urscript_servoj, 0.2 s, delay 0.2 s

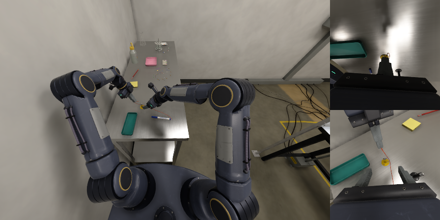R joints -30 54 4 85 21 18 -58, 524 194 933, 26 64 -72, 93 -37 0, 77. L joints 14 42 -5 68 6 72 65, 553 306 915, -3 -39 -92, 100 -9 1, 0. Torso joints 487. Camera 48 12 1494, 61 9 -79, 14 -99 0
servoj([-0.5221, 0.9344, 0.0658, 1.4835, 0.3709, 0.3223, -1.0157]) # right
rq_move(77) # right
servoj([0.2466, 0.7358, -0.0836, 1.1867, 0.1005, 1.2649, 1.1422]) # left
rq_move(255) # left
set_torso([0.487])

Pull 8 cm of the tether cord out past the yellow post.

servoj([-0.5189, 0.9325, 0.0673, 1.4857, 0.3706, 0.3220, -1.0176]) # right
servoj([0.2443, 0.7363, -0.0835, 1.1870, 0.1005, 1.2640, 1.1443]) # left
